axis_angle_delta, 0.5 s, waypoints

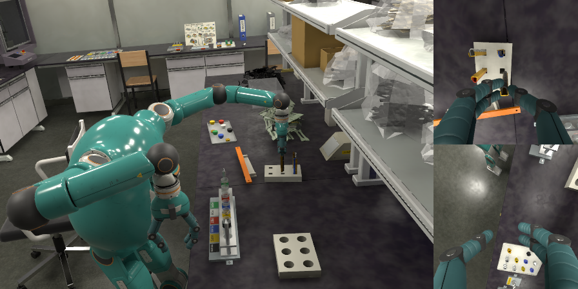R 360 -398 1101, 0 0 -100, 85 53 0, 42, tips 0 -30 146, 12 29 146, -12 29 147. L 507 451 948, 0 0 -100, 13 -99 0, 6, tips 0 11 146, 12 -11 147, -12 -13 147. Base. Camera 713 -1073 1702, -29 86 -42, 96 28 -8

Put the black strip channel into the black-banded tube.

right position: 0.0 0.0 0.0; rotation: 0.90 -0.43 0.11 0.4; gripper: 4.1; thumb: 0.0 0.1 0.0; index: 0.0 0.0 0.0; middle: 0.0 0.0 0.0
left position: -2.5 -9.8 6.1; rotation: 0.01 -0.01 -1.00 26.4; gripper: 0.0; thumb: 0.0 -0.5 -0.2; index: 0.0 0.4 -0.1; middle: 0.0 0.5 -0.1
base: 0.1 0.0 0.0
